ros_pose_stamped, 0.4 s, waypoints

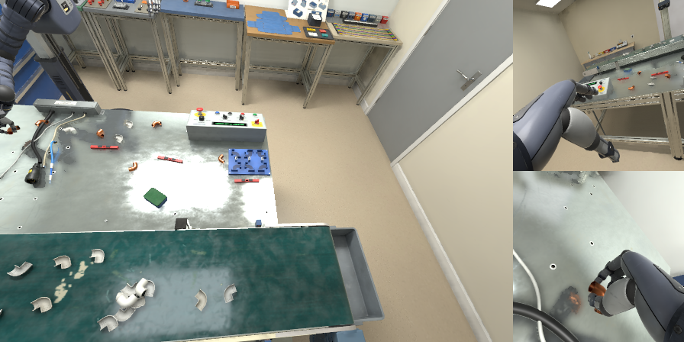R -150 -579 62, 0 0 -100, -95 -30 0, 8, tips 15 31 124, 16 63 125, 7 44 67, -10 40 60, -21 40 54. L 501 221 328, -11 -57 -81, -37 78 -50, 96, tips 15 12 123, 21 -106 124, 4 -106 125, -13 -107 122, -28 -104 102. Base. Camera 881 -1505 1011, 18 53 -83, 98 -14 13
right_pose: {position: {x: -0.1497, y: -0.5788, z: 0.0622}, orientation: {x: -0.808, y: 0.590, z: 0.000, w: 0.002}}
right_gripper: {position: 0.0077}
right_thumb: {thumb_x: 0.0153, thumb_y: 0.0311, thumb_z: 0.1239}
right_index: {index_x: 0.0156, index_y: 0.0633, index_z: 0.1251}
right_middle: {middle_x: 0.0065, middle_y: 0.0443, middle_z: 0.0674}
right_ring: {ring_x: -0.0100, ring_y: 0.0403, ring_z: 0.0598}
right_little: {little_x: -0.0213, little_y: 0.0400, little_z: 0.0541}
left_pose: {position: {x: 0.5007, y: 0.2211, z: 0.3280}, orientation: {x: 0.163, y: -0.939, z: 0.285, w: 0.106}}
left_gripper: {position: 0.0960}
left_thumb: {thumb_x: 0.0151, thumb_y: 0.0120, thumb_z: 0.1231}
left_index: {index_x: 0.0211, index_y: -0.1057, index_z: 0.1242}
left_middle: {middle_x: 0.0040, middle_y: -0.1062, middle_z: 0.1253}
left_ring: {ring_x: -0.0125, ring_y: -0.1069, ring_z: 0.1215}
left_little: {little_x: -0.0281, little_y: -0.1044, little_z: 0.1022}
base: {forward: 0.0000, left: 0.0000, turn_left: 0.000}

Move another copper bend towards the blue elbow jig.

right_pose: {position: {x: -0.0523, y: -0.6236, z: 0.0844}, orientation: {x: -0.872, y: 0.490, z: 0.004, w: 0.003}}
right_gripper: {position: 0.0000}
right_thumb: {thumb_x: 0.0159, thumb_y: 0.0383, thumb_z: 0.1222}
right_index: {index_x: 0.0162, index_y: 0.0571, index_z: 0.1235}
right_middle: {middle_x: 0.0065, middle_y: 0.0442, middle_z: 0.0653}
right_ring: {ring_x: -0.0100, ring_y: 0.0417, ring_z: 0.0576}
right_little: {little_x: -0.0214, little_y: 0.0410, little_z: 0.0527}
left_pose: {position: {x: 0.5011, y: 0.2207, z: 0.3279}, orientation: {x: 0.163, y: -0.939, z: 0.285, w: 0.106}}
left_index: {index_x: 0.0211, index_y: -0.1056, index_z: 0.1242}
base: {forward: -0.0001, left: 0.0000, turn_left: 0.000}
